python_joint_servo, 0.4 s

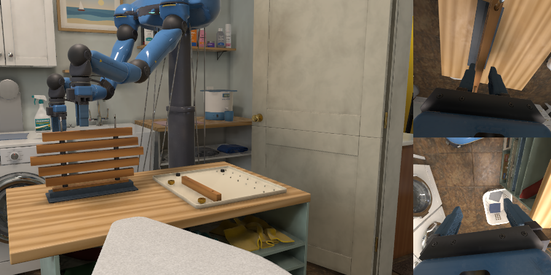R joints -22 28 77 0 -106 26, 562 -19 1002, 0 0 -100, 7 100 0, 94. L joints 22 49 56 0 -104 -32, 655 444 1093, 2 0 -100, 17 98 0, 32. Torso joints 815. Base. Camera 1192 1666 1245, -66 -73 -16, -74 67 0
right.servo_j([-0.388, 0.494, 1.345, 0.001, -1.841, 0.458])
right.gripper.move(0.094)
left.servo_j([0.380, 0.858, 0.979, 0.005, -1.820, -0.553])
left.gripper.move(0.032)
torso.move(0.815)
base.move(0.000, 0.000, 0.000)

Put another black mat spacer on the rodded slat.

left.servo_j([0.442, 0.778, 1.166, 0.027, -1.872, -0.337])
left.gripper.move(0.028)
